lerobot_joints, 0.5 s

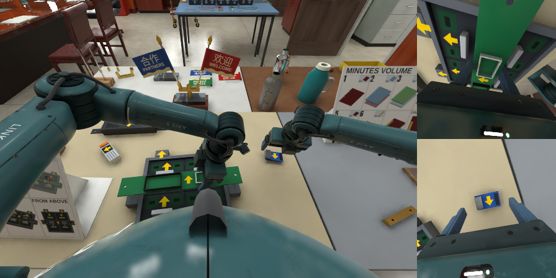R joints 66 57 -84 112 -126 75 70, 470 -253 72, 32 -6 -94, -18 -98 0, 96. L joints 85 7 -104 100 -93 95 11, 346 20 92, -4 32 -95, -99 -11 1, 57. Torso joints 394. Base. Head 0 49. Camera 108 0 539, 66 0 -75, 0 -100 0
{"right_j1.pos": 66.2, "right_j2.pos": 56.6, "right_j3.pos": -83.9, "right_j4.pos": 112.4, "right_j5.pos": -125.5, "right_j6.pos": 75.1, "right_j7.pos": 70.1, "right_grip.pos": 87, "left_j1.pos": 85.4, "left_j2.pos": 6.8, "left_j3.pos": -103.6, "left_j4.pos": 100.2, "left_j5.pos": -93.3, "left_j6.pos": 95.1, "left_j7.pos": 10.9, "left_grip.pos": 52, "t1.pos": 393.6, "forward.pos": 0.0, "left.pos": 0.0, "turn_left.pos": 0.0, "pan.pos": -0.1, "tilt.pos": 48.6}

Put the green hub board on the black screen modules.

{"right_j1.pos": 66.2, "right_j2.pos": 56.6, "right_j3.pos": -83.9, "right_j4.pos": 112.4, "right_j5.pos": -125.5, "right_j6.pos": 75.1, "right_j7.pos": 70.1, "right_grip.pos": 87, "left_j1.pos": 83.6, "left_j2.pos": 5.9, "left_j3.pos": -105.4, "left_j4.pos": 98.5, "left_j5.pos": -95.1, "left_j6.pos": 93.9, "left_j7.pos": 10.8, "left_grip.pos": 43, "t1.pos": 393.7, "forward.pos": 0.0, "left.pos": 0.2, "turn_left.pos": 0.0, "pan.pos": -0.1, "tilt.pos": 48.6}
